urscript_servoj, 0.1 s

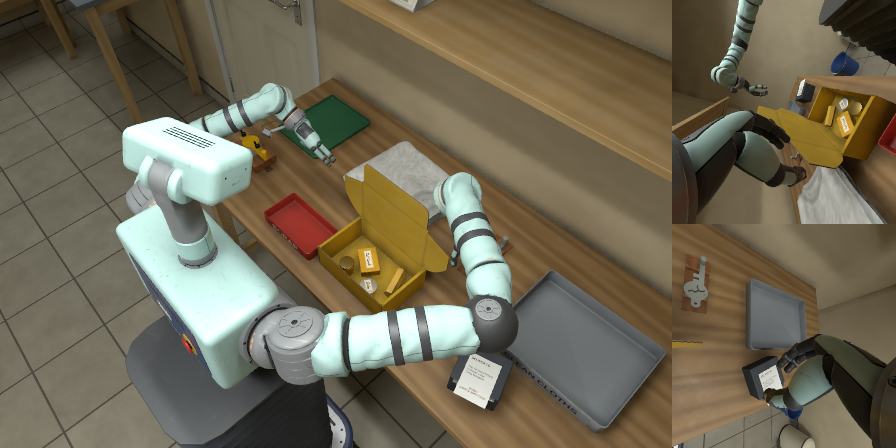R joints 87 64 -77 101 -145 128 -127, 466 -260 307, -36 7 -93, 59 -75 -29, 34, tips 13 17 104, 18 63 105, 3 65 105. L joints 35 59 -19 96 134 -82 -57, 481 233 275, 35 -30 -89, 15 95 -27, 38, tips 13 -14 105, 17 -65 105, 3 -65 105. Torso joints 338. Base. Camera -132 -576 1269, 38 49 -78, 75 -66 -4
servoj([1.5225, 1.1137, -1.3430, 1.7636, -2.5245, 2.2401, -2.2100]) # right
rq_move(147) # right
set_thumb([0.013, 0.017, 0.104]) # right
set_index([0.018, 0.063, 0.105]) # right
set_middle([0.003, 0.065, 0.105]) # right
servoj([0.6049, 1.0345, -0.3399, 1.6794, 2.3467, -1.4225, -0.9933]) # left
rq_move(134) # left
set_thumb([0.013, -0.014, 0.105]) # left
set_index([0.017, -0.065, 0.105]) # left
set_middle([0.003, -0.065, 0.105]) # left
set_torso([0.338])
set_base([0.000, 0.000, 0.0000])

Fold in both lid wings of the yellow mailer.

servoj([1.5801, 1.0566, -1.4253, 1.6676, -2.4730, 2.3073, -2.1526]) # right
rq_move(134) # right
set_thumb([0.013, 0.014, 0.104]) # right
set_index([0.018, 0.064, 0.105]) # right
servoj([0.6201, 1.0175, -0.3480, 1.6590, 2.3584, -1.4485, -1.0237]) # left
set_base([0.000, 0.000, 0.0004])
